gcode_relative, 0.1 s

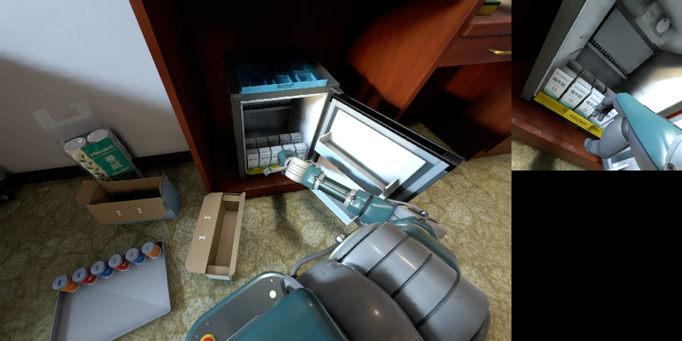R 496 -421 296, 20 -15 -97, 87 -42 25, 42, tips 15 18 125, 23 75 125, 7 75 126, -10 40 66, -22 39 60. Base. Head -32 52. Camera 115 -43 939, 52 -32 -79, -53 -85 0

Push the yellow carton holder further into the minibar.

G91 G1 X-7.5 Y-1.0 Z-13.0 A-1.9 B-4.7 C-1.1 S31.6
M100 (thumb) 0.0 -4.2 0.0
M100 (index) 0.0 -1.9 0.0
M100 (middle) 0.0 -3.0 0.0
